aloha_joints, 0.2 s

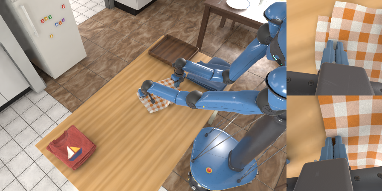R joints -2 9 95 0 -104 -136, 492 -199 15, 1 0 -100, 66 75 1, 6. L joints -18 46 32 14 -60 -38, 696 -34 19, 24 -30 -92, -78 -63 0, 6. Torso joints 703. Base. Camera 396 805 1213, 20 -56 -80, -95 -31 -2
[-0.314, 0.806, 0.565, 0.245, -1.047, -0.666, 0.07, -0.038, 0.159, 1.660, 0.003, -1.811, -2.376, 0.07, 0.703, 0.000, 0.000, 0.000]

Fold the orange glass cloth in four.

[-0.303, 0.818, 0.533, 0.242, -1.035, -0.676, 0.09, -0.035, 0.134, 1.677, -0.002, -1.811, -2.350, 0.09, 0.703, 0.000, 0.000, 0.001]
